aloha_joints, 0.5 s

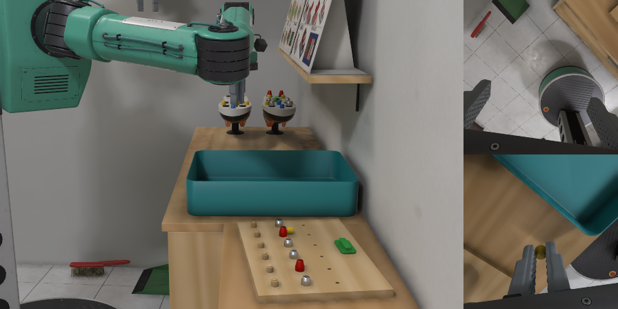R joints 74 67 -67 123 -91 100 130, 469 -323 206, 0 0 -100, -96 -26 0, 12. L joints 143 53 -125 94 120 -98 33, 552 372 437, 0 0 -100, 0 -100 0, 110. Torso joints 609. Base. Camera -349 -1546 431, 53 81 -24, 84 -55 0
[2.491, 0.921, -2.181, 1.634, 2.090, -1.712, 0.583, 1.00, 1.297, 1.162, -1.170, 2.149, -1.585, 1.752, 2.267, 0.11, 0.609, 0.000, 0.000, 0.000]

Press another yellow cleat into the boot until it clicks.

[2.493, 0.922, -2.180, 1.636, 2.090, -1.713, 0.584, 1.00, 1.405, 0.772, -1.278, 1.931, -1.625, 1.773, 2.302, 0.00, 0.608, 0.000, 0.000, 0.000]
